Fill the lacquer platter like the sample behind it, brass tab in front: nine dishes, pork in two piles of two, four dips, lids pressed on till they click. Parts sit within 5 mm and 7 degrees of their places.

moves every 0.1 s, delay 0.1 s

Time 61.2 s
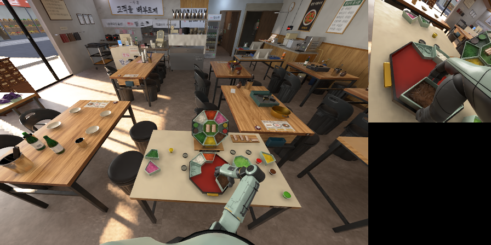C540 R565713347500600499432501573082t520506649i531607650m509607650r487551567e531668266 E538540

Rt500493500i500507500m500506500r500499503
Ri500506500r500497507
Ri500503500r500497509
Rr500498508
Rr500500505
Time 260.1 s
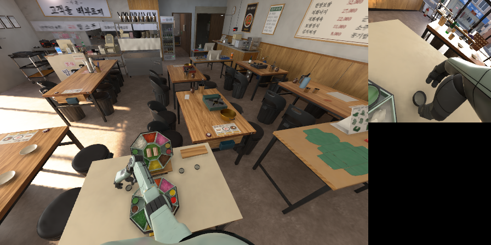C540 R396734346500600500402500481058t520518649i531594650m508595650r487548580e471655289 E538540

R500519500t500506500i500495500m500495500
R500515500t500510500i500491500m500492500
R500510499t500511500i500489500m500490500
R500506499t500501500i500499500m500499500
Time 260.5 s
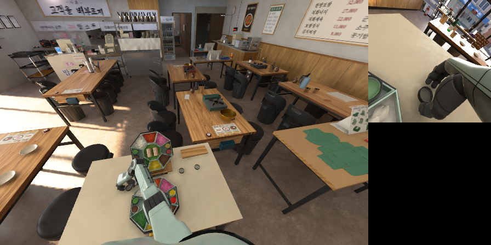C540 R396741346500600500402500481045t520525649i531588650m508589650r487548580e470653291 E538540

Rt500504499i499498499m500498499r500501498
Rt500507499i499497499m500498499r500500496
Rm500496499
Rt500506499r500500496
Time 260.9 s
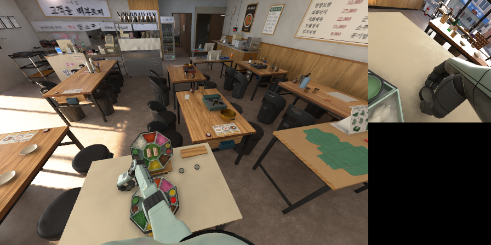C540 R395741347500600500402500481039t520528648i530585649m508586649r487549577e469653291 E538540

Rt500507499i500497500m500497500r500500497
Rr500500497
Rr500501497
Ri500497500r500501497
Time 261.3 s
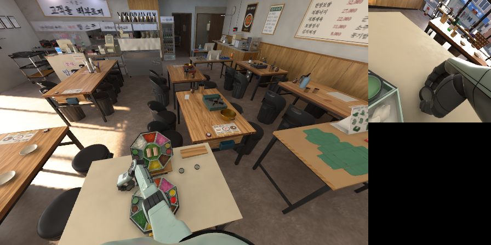C540 R395741347500600500402500481038t520528649i531584650m508585650r487549573e470653291 E538540

hold
Rm500497499r500501497
R501501499
R501496499
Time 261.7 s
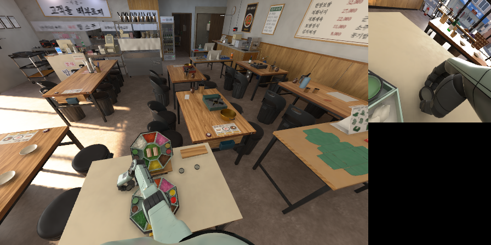C540 R395741347500600500402500481038t520528649i531584650m508585650r487550570e470653291 E538540

R500489500t500508499i500496499r500501498
R500481500
R501476499
R500472500
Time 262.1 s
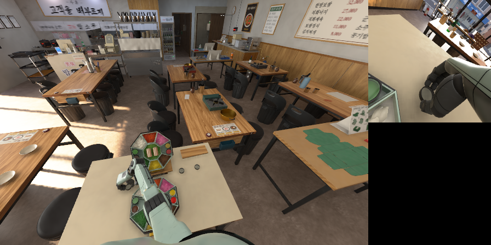C540 R396733346500600500402500481037t519528649i531583650m508585650r487551567e472656288 E538540

R500472500
R500476500
R503483495499499500500
R510490486499496500500
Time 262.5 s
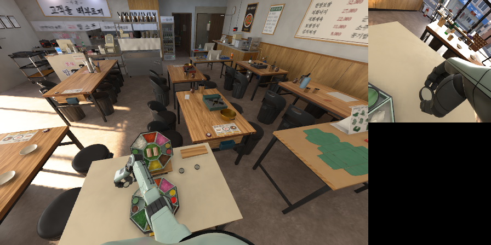C540 R396723346500600500402500481037t519528649i531583650m508585650r487551567e473658286 E538540

R518495475500493500500
R524496465500491500500
R529498457499489500500
R533500453499487499500
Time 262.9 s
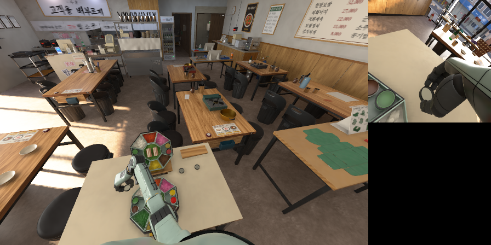C540 R404721334499600501405500470037t519528649i531583650m508585650r487551567e482666274 E538540

R532502454499487499500
R528503459499489499500
R521503469499492499500
R513503480499494500500
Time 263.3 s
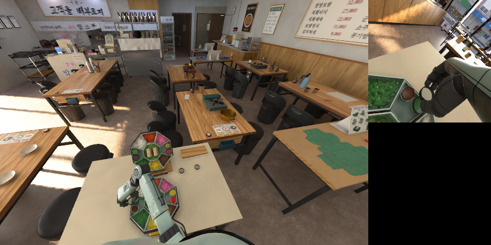C540 R417721315500600501411500454037t519528649i531583650m508585650r487551567e490672261 E538540

R508503488499496500500
R504502494
R502501497t502508498r500501500
hold
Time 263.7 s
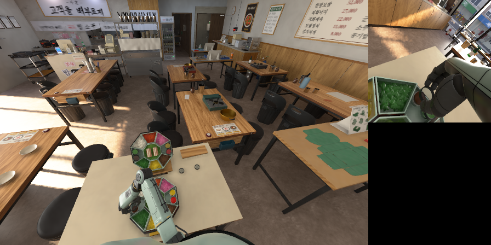C540 R420722311500600500413500450037t519528649i531583650m508585650r487551567e492672259 E538540

hold
hold
hold
hold
R500508500
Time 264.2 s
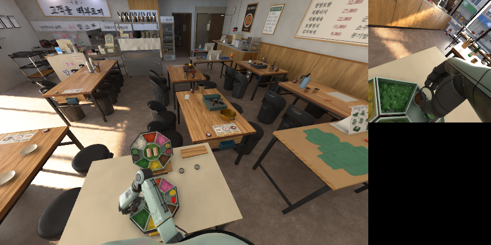C540 R420722310500600500413500450037t520529648i531584650m508585650r487552567e492672259 E538540

R499515501500499499500
R499515501
R500512500500500500500
R501510499
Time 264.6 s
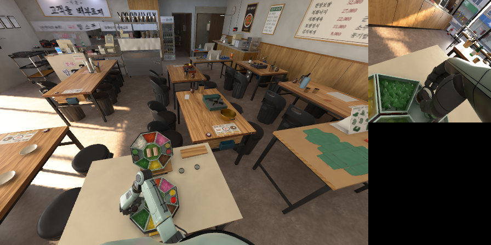C540 R420728311501600500414500450037t520529648i531584650m508585650r487552567e492672259 E538540

R501507500
R500504500
R500503500t500506499i499497499
Rt500502500i500499500m500499500
